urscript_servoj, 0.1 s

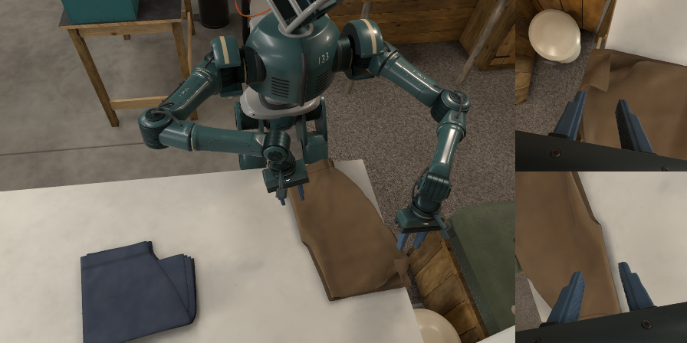R joints 100 41 -92 111 -86 76 73, 444 -99 174, 15 21 -97, -2 -98 -22, 43. L joints 84 35 -83 74 -101 76 37, 614 195 107, 26 -10 -96, -6 -99 9, 38. Torso joints 351. Base. Camera 971 -303 1086, -57 11 -82, 20 98 0
servoj([1.7402, 0.7205, -1.6138, 1.9454, -1.4949, 1.3339, 1.2693]) # right
rq_move(155) # right
servoj([1.4645, 0.6089, -1.4548, 1.2986, -1.7573, 1.3299, 0.6403]) # left
rq_move(166) # left
set_torso([0.351])
set_base([0.000, 0.000, 0.0000])

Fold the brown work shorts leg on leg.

servoj([1.4247, 0.5587, -1.4602, 1.1755, -1.7966, 1.2333, 0.5738]) # left
set_base([0.000, 0.000, 0.0002])
